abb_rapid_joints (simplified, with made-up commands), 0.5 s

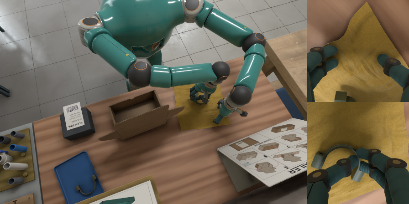R joints 137 12 -86 66 -77 94 22, 465 142 812, 1 -18 -98, -50 -85 15, 0, tips 0 -6 144, 12 5 146, -12 6 146. L joints 102 63 -55 91 -93 99 0, 574 214 797, 0 0 -100, 63 -77 0, 60, tips 0 39 145, 12 -38 146, -12 -38 146. Torso joints 304. Base. Camera 715 -179 1646, -33 13 -93, 33 94 1
T_ROB_R: MoveAbsJ [136.5,11.6,-86.0,65.7,-76.8,94.0,21.7], v10, fine, tool0;
T_ROB_R: g_MoveTo 0.0;
T_ROB_R: Set_thumb [0.0,-6.4,144.0];
T_ROB_R: Set_index [11.5,5.2,146.0];
T_ROB_R: Set_middle [-11.5,6.1,145.7];
T_ROB_L: MoveAbsJ [102.3,63.4,-55.2,91.1,-93.2,99.5,-0.4], v10, fine, tool0;
T_ROB_L: g_MoveTo 60.3;
T_ROB_L: Set_thumb [0.0,39.0,145.4];
T_ROB_L: Set_index [11.5,-38.4,146.2];
T_ROB_L: Set_middle [-11.5,-38.4,146.2];
Set_torso [303.8];
Set_base [0.0,0.0,0.0];

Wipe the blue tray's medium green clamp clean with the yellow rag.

T_ROB_R: MoveAbsJ [135.5,18.6,-87.1,84.6,-77.1,89.9,33.0], v200, fine, tool0;
T_ROB_R: Set_thumb [0.0,8.8,135.8];
T_ROB_R: Set_index [11.5,-8.7,139.1];
T_ROB_R: Set_middle [-11.5,-6.8,139.7];
T_ROB_L: MoveAbsJ [100.7,63.2,-55.1,90.8,-94.1,98.3,-1.0], v20, fine, tool0;
T_ROB_L: g_MoveTo 60.2;
T_ROB_L: Set_thumb [0.0,39.8,145.4];
T_ROB_L: Set_index [11.5,-37.5,148.0];
T_ROB_L: Set_middle [-11.5,-37.5,148.1];
Set_base [-0.2,0.0,0.0];
